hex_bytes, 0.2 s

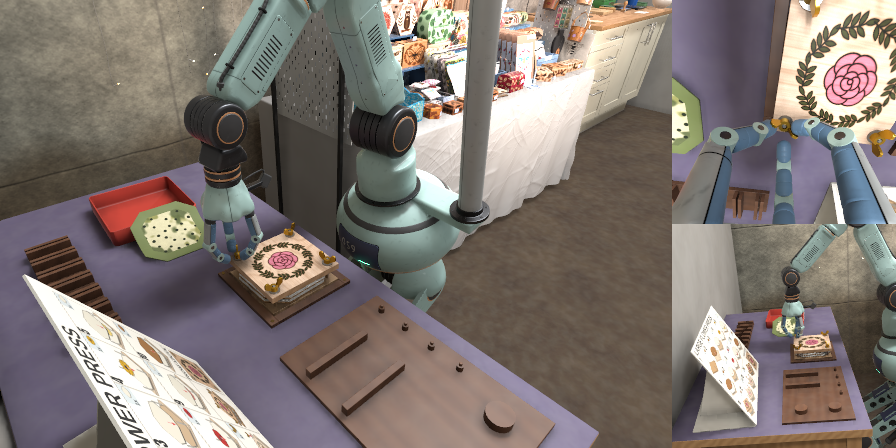R -184 492 659, 0 100 0, 35 1 -94, 20, tips 0 -18 146, 16 9 146, -16 9 147. Base. Camera 560, 1 54 84, 100 -1 0

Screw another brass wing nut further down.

7F57DB7FE804804C5BDB4800800800800800800800800800800800800
